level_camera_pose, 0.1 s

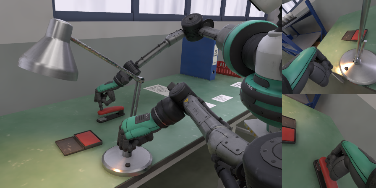R -169 397 996, -16 99 0, -99 -16 1, 0, tips 21 44 80, 18 48 124, 6 43 74, -10 40 66, -22 39 60. L -22 354 583, -15 97 20, 99 16 -2, 0, tips 21 -44 80, 17 -47 124, 6 -43 75, -10 -41 66, -22 -39 60. Camera 461, 1 31 95, 100 -2 0
R458599499484599500401484501000t500500500i500500500m500500500r500500500l500500500 L494588396485597520599516498000t500500500i500500500m500500500r500500500l500500500

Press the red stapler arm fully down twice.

R458605499485599500401485501000i500501500 L494589396t500499501i500499501
